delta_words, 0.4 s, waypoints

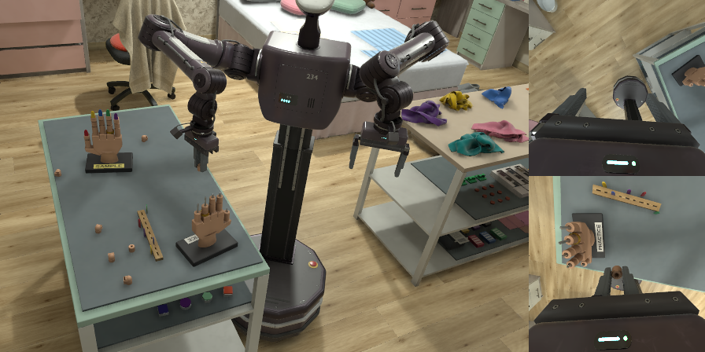R -110 886 1245, 0 100 0, -68 0 73, 19. L 365 712 1057, 0 100 0, -99 0 17, 110. Base. Camera 1978, 6 59 81, 99 -10 0

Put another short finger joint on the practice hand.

R near 1 close 19 L near 1 B575546470
